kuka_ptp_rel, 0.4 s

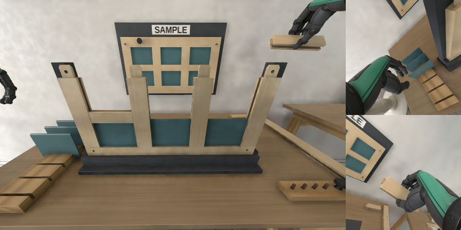R joints 121 52 -46 78 46 -73 25, 705 -401 1196, 62 -12 -78, 76 -18 63, 33, tips 16 22 124, 22 69 125, 4 70 125, -13 70 122, -27 68 109. L joints 105 57 -25 69 58 -111 -8, 575 503 1031, -9 3 -100, -100 4 9, 18, tips 15 -30 124, 24 -63 125, 7 -63 126, -10 -40 66, -21 -39 60. Torso joints 85. Base. Head 0 4. Camera 261 0 1134, 90 0 -43, 0 -100 0

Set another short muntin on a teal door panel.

R: PTP_REL {A1 -7.85, A2 2.62, A3 3.70, A4 15.40, A5 -4.93, A6 10.32, A7 10.38}
R: GRIP(17.6)
L: GRIP(18.1)
